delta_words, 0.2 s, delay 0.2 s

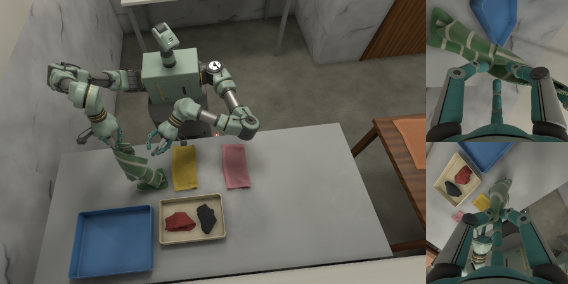R -414 808 439, 1 98 -17, -42 16 89, 3, tips 0 -9 149, 6 6 147, -9 6 148. L -314 966 488, -63 51 -59, 20 -62 -76, 35, tips 0 26 147, 22 -13 146, -22 -13 147. Base. Camera 2029, -5 88 48, 100 5 0

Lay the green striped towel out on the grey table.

R left 1 open 25t500526483i473482477m530482475 L left 20 up 6 near 4 tipaway 5 ccw 6 tipright 3 open 1t500499500i500500500m500500500 B500500500
